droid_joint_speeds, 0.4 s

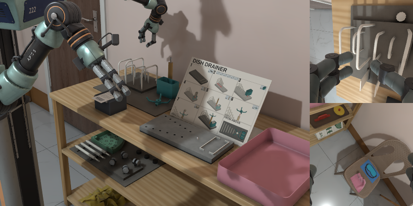R joints 8 14 136 7 -103 62, 506 -286 1231, 65 -9 -75, 41 -79 45, 126, tips 0 -75 146, 12 74 147, -12 74 147. L joints -13 71 52 60 -80 122, 193 793 1037, -39 19 -90, 81 -39 -43, 24, tips 0 21 145, 12 -20 146, -12 -20 146. Torso joints 930. Base. Camera 843 -1049 1606, -27 86 -43, 95 31 1

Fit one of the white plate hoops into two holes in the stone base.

[0.00, -0.01, 0.00, 0.00, 0.00, 0.00, 0.00, 0.000, 0.000, 0.000, 0.000, 0.000, 0.000, 0.000, 0.000, 0.000, 0.00, -0.04, -0.04, -0.03, 0.05, -0.04, 0.81, 0.000, -0.005, -0.004, 0.000, 0.000, 0.000, 0.000, 0.000, 0.000, 0.000, 0.000, 0.000, 0.000]
